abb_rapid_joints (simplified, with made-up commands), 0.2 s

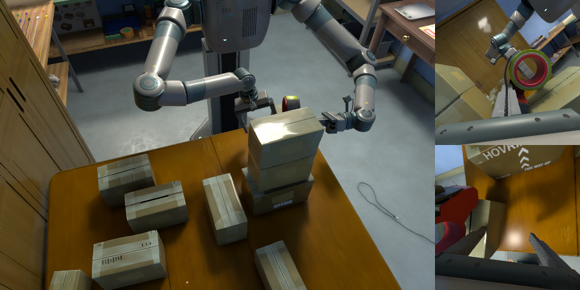R joints 82 28 -99 126 -111 68 -65, 460 -1 115, 8 30 -95, -22 -92 -31, 122. L joints 44 41 -53 85 -33 71 -123, 561 94 206, -23 -97 0, -83 20 -52, 3. Torso joints 708. Base. Camera 1307 -360 1085, -63 12 -77, 24 97 -4
T_ROB_R: MoveAbsJ [82.0,28.3,-98.8,126.3,-111.3,67.6,-65.1], v10, fine, tool0;
T_ROB_R: g_MoveTo 121.9;
T_ROB_L: MoveAbsJ [43.7,41.1,-52.7,84.6,-33.1,71.2,-122.5], v10, fine, tool0;
T_ROB_L: g_MoveTo 3.3;
Set_torso [708.4];
Set_base [0.0,0.0,0.0];

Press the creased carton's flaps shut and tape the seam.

T_ROB_R: MoveAbsJ [81.8,28.1,-99.0,126.1,-111.3,67.6,-65.1], v10, fine, tool0;
T_ROB_L: MoveAbsJ [43.1,40.6,-52.8,83.7,-33.4,71.6,-123.2], v50, fine, tool0;
T_ROB_L: g_MoveTo 0.0;
Set_base [0.0,-0.2,0.0];
